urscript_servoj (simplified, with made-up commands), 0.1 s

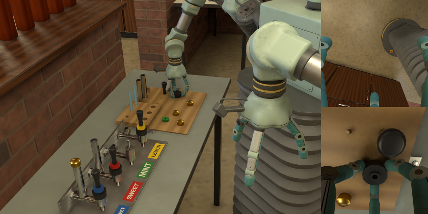R joints 48 106 -114 96 -85 30 -44, 86 -650 16, 0 0 -100, -97 -26 0, 38, tips 0 -26 147, 24 14 147, -24 14 147. L joints 102 48 -79 120 -119 129 -61, 399 213 354, 0 0 -100, 0 -100 0, 142, tips 0 82 147, 71 -41 147, -71 -41 147. Torso joints 459. Base. Camera 862 665 849, -40 -76 -51, -87 50 -6
right: servoj([0.8464, 1.8550, -1.9859, 1.6694, -1.4827, 0.5257, -0.7675])
right: rq_move(186)
right: set_thumb([0.000, -0.026, 0.147])
right: set_index([0.024, 0.014, 0.147])
right: set_middle([-0.024, 0.014, 0.147])
left: servoj([1.7844, 0.8356, -1.3798, 2.0998, -2.0716, 2.2492, -1.0631])
left: rq_move(0)
left: set_thumb([0.000, 0.082, 0.147])
left: set_index([0.071, -0.041, 0.147])
left: set_middle([-0.071, -0.041, 0.147])
set_torso([0.459])
set_base([0.000, 0.000, 0.0000])

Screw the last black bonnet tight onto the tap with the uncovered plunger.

right: servoj([0.8466, 1.8545, -1.9864, 1.6688, -1.4818, 0.5256, -0.7682])
right: rq_move(219)
right: set_thumb([0.000, -0.007, 0.138])
right: set_index([0.000, 0.000, 0.134])
right: set_middle([0.000, 0.000, 0.134])
set_base([0.000, 0.000, 0.0003])
